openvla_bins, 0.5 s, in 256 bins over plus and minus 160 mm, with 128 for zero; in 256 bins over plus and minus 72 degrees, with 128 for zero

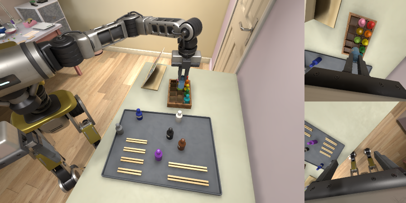R -256 147 274, 4 66 75, -79 49 -38, 110. L 138 -110 631, 4 65 76, 99 5 -9, 14. Base. Camera 560, -4 -66 -75

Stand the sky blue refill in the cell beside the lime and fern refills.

128 128 128 128 128 128 255 129 141 144 127 129 129 0 128 128 128
